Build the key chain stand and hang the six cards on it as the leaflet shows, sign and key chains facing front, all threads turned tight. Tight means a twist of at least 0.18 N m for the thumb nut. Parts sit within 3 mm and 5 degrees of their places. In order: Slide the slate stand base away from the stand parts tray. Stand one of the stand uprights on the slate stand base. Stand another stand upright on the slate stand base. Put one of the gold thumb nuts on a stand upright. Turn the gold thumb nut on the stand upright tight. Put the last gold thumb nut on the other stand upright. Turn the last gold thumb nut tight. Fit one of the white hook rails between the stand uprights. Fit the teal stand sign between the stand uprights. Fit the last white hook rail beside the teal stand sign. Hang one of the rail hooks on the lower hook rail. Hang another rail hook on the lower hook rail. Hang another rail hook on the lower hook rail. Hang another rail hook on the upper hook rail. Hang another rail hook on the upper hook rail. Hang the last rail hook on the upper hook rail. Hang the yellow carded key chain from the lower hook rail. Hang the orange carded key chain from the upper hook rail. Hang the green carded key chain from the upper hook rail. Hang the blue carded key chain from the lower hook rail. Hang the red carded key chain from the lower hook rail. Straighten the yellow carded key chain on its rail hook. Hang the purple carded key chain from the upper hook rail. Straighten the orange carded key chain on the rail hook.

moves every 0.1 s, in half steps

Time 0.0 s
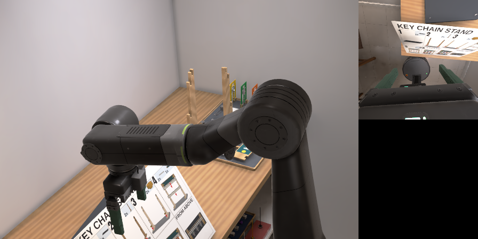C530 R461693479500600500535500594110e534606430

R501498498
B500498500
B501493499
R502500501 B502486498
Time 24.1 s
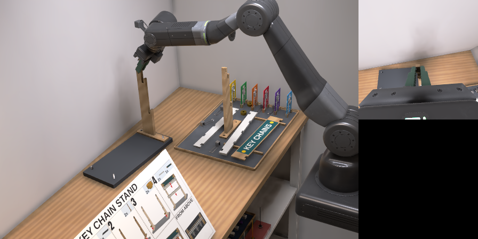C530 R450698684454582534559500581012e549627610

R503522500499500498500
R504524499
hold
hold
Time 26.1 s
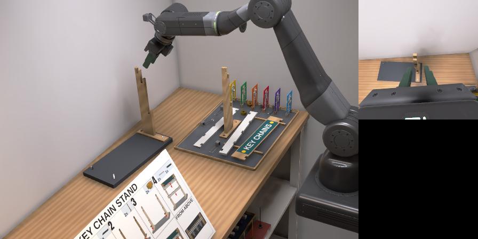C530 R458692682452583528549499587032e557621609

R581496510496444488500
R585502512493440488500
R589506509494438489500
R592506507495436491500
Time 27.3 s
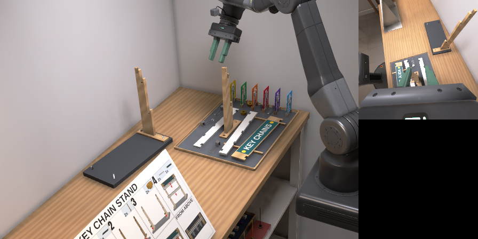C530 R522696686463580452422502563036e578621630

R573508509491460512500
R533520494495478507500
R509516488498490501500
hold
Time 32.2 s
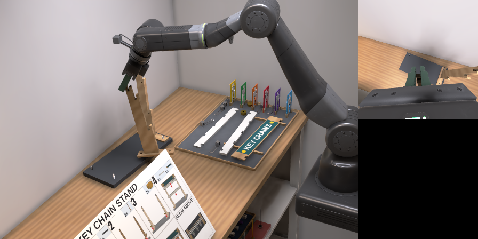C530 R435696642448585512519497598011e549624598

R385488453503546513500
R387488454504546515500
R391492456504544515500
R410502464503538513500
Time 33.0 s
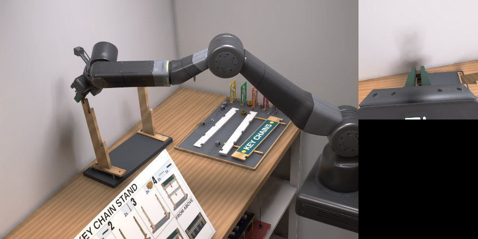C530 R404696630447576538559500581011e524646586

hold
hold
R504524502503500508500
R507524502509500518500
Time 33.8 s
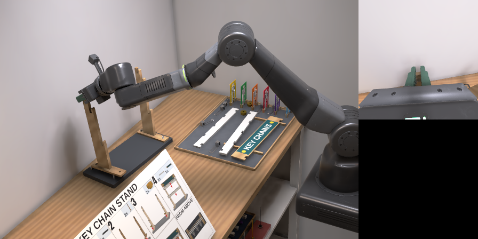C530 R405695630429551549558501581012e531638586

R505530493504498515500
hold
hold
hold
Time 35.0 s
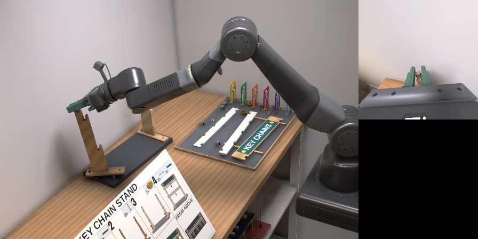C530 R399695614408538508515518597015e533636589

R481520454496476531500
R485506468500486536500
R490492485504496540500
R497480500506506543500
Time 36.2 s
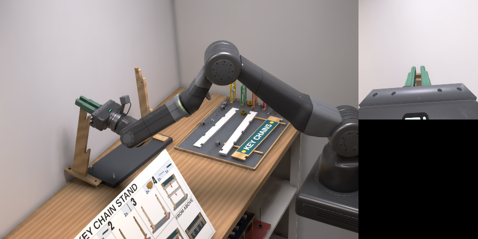C530 R406693624418463545546505589012e521650582

R533514530508532504500
R520506515506516501500
R508502507
hold
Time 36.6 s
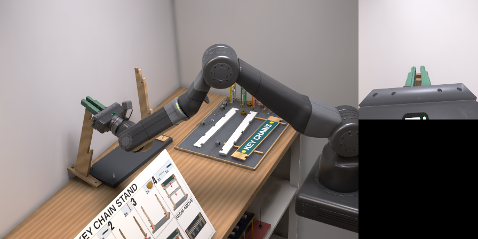C530 R409695627424462552555504584012e520652581

hold
R502496499
R499496496504500499500
R494496489503502498500
R492496483503502498500
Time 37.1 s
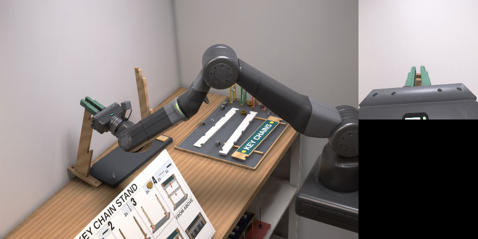C530 R408695626424462552555503583012e520652581

R491496482503502498500
R491498482502502496500
R490498480
R490496477502502496500
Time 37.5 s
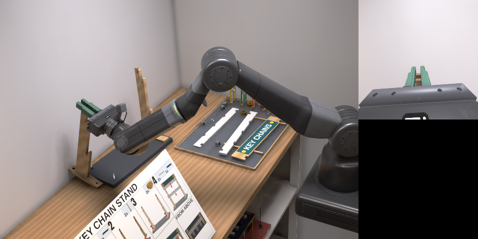C530 R405695621424463553557501582012e519653579

R490496480
R489496483500502497500
R487500490498502494500
R485502497495502491500
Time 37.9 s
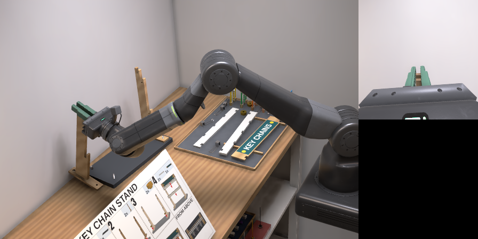C530 R402695618423466554558498581012e518654576

R484504505493502491500
R481506512491500489500
R480508513490500487500
R480510513489500486500
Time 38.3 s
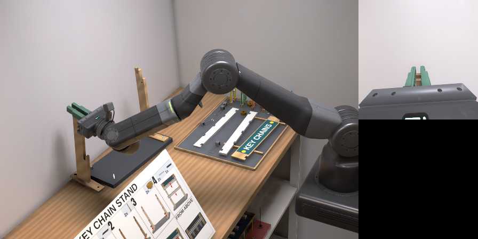C530 R397697620421475556559498581012e519654577

R483510514490500487500
R486510514491500489500
R490508510493500491500
R494504505495498494500
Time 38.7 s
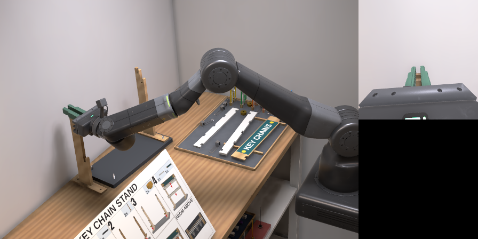C530 R394700622420486558559499581012e518654579

hold
hold
hold
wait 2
R505498503500502500500
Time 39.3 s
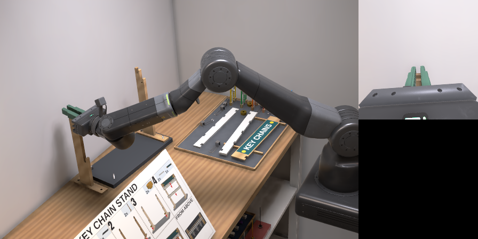C530 R393700622419488557558499581012e519654580

hold
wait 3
R502496499
R500496497
R499498496
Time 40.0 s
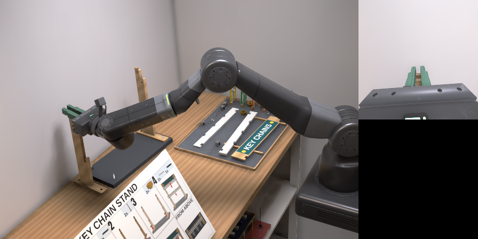C530 R393700622419488558559499581012e518654579

R499498496
R498498494
hold
R500498500500500500520
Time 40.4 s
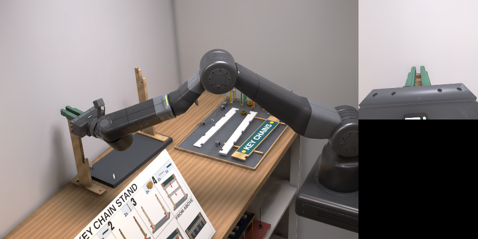C530 R392700621419488558559499581012e518655579

R501498502
R503498500
hold
hold
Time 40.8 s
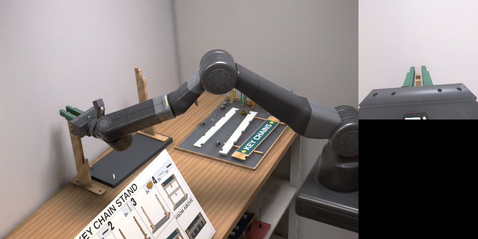C530 R392700621420488558559499581028e518655579

hold
hold
R503504500499500498500
R504512499
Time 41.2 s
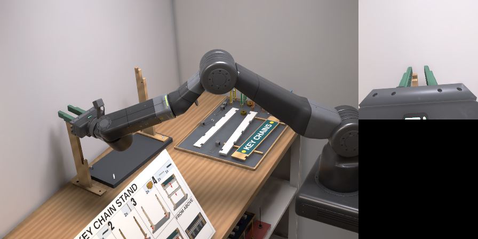C530 R392701621419488558559499581032e518655579

R507524499496498495500
R509536498495498494500
R510542497493498495500
R509548495492500493500
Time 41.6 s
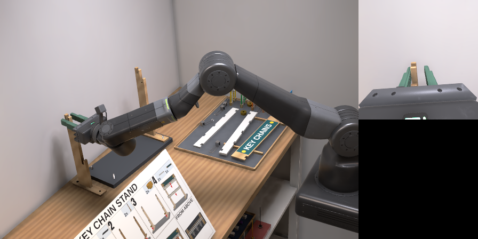C530 R393709620418494557557499582032e517656579

R509546495494500492500
R509538495495498494500
R508528497496498495500
R504518499496500498500
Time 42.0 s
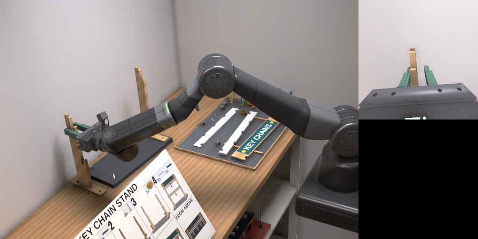C530 R394717619418499557557500582032e516658579

hold
R503500500499500498500
hold
R504498502
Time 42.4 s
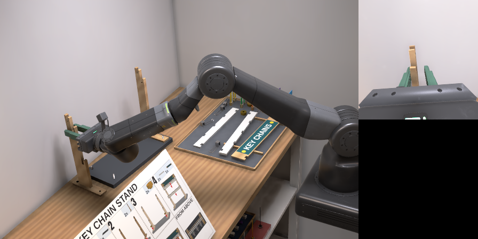C530 R394718619418501557557500582032e516658579

R504498502
hold
R502496499
R501498494
R499498493501502502500
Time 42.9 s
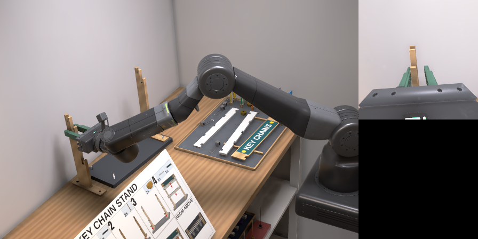C530 R394718619418501557557500582032e516658578

R499498493
R498498494
hold
hold
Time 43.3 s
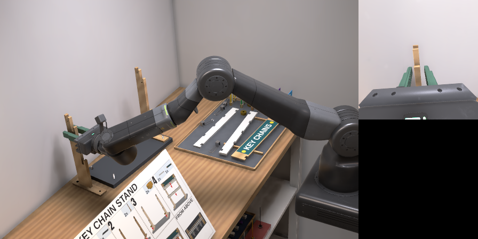C530 R393718617418500558558500582032e515659578

hold
R503498500500500500468
hold
hold
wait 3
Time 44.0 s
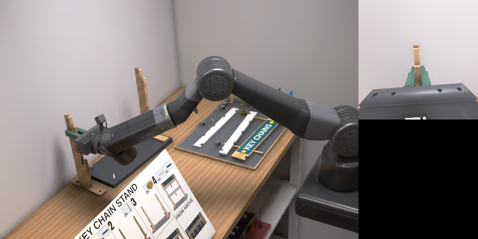C530 R393718617418500558558500582012e515659578

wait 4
R504490502
R504482502
R503470500
R503462500
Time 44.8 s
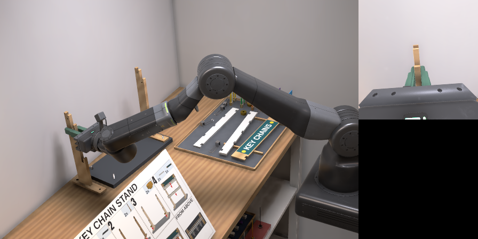C530 R393716617418500558558500582012e516657578

R505454503
R512454509
R520466520
R529476531
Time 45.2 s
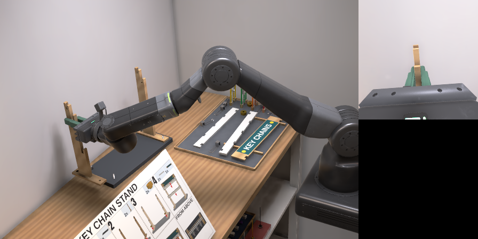C530 R394707618418500558558500582012e520651579

R535488538
R537492540500502500500
R534498537
R529500531
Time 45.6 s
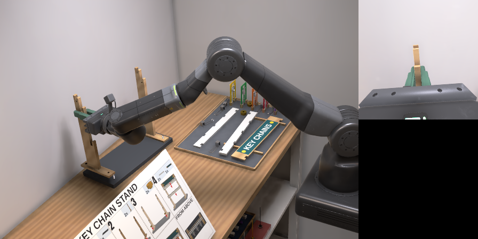C530 R402706627419500558558499581012e523647582

R522502521
R513500513
R508498507
hold
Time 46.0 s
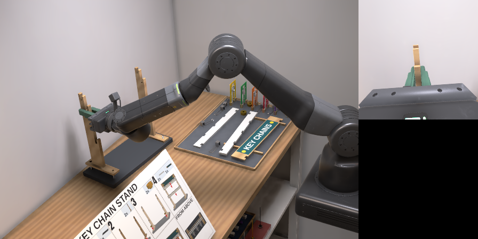C530 R405706630419500558558499581012e524646584

hold
hold
R503502500
R503506500
R503512500
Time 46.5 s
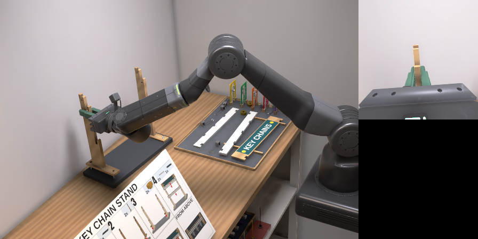C530 R405707630419500558558499581012e524646584

R503514500
R503516500
R504518502498500501500
R503526500
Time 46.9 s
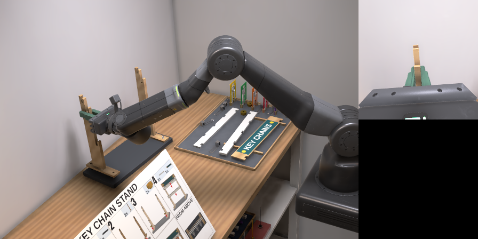C530 R405708630419500558558500581012e523647584

R504530499
R505532496
R506534495
hold
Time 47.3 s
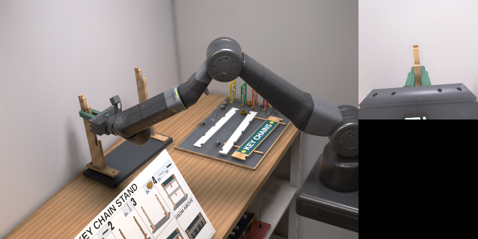C530 R404709631419498559559501581012e522648584

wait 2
R508528494
R508524494499500496500
R508518494499500498500
R508510494500500500500
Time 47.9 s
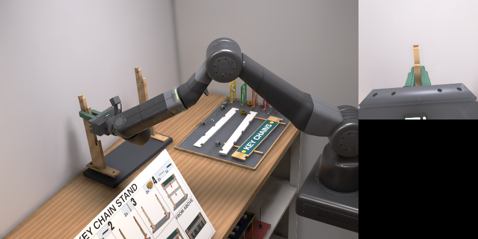C530 R404709631419497559559500581012e522649584

R506502495
R506496495500500500500
R506492495501500502500
R505490496
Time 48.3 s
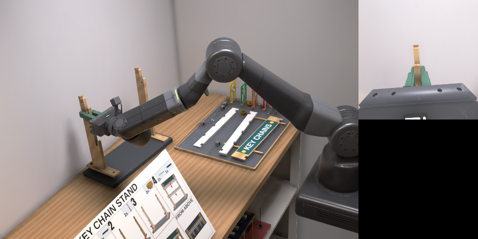C530 R405708630419496558559500581012e522648583

R503490500
hold
hold
hold
R504500502
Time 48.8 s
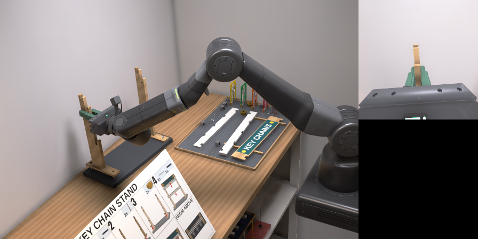C530 R404708630419496559559500581012e523648583

R504502502500498503500
R504504502
R504506502
R503504500
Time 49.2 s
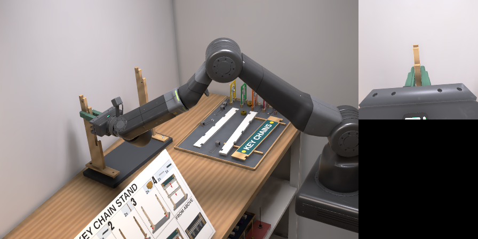C530 R405709630419495558558501582012e522648583

R503502500
hold
hold
R502500503
R502504503
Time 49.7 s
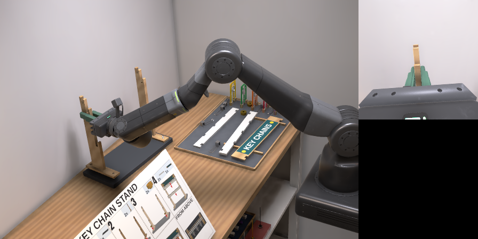C530 R405710630419495558558501582012e522649583

R503508500
R503510500
R503512500500502500500
R504510502
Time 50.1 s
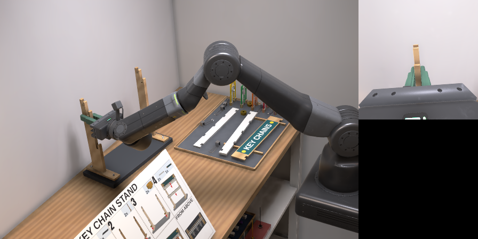C530 R405712630419495559559500581012e521651583

R503506500
R503502500
R503500500
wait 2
R504500502500500500520
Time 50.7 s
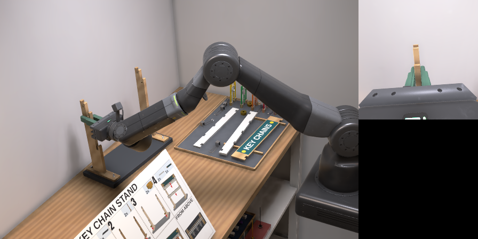C530 R405713630419495559559500581012e520651583

hold
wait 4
R503498500
hold
hold
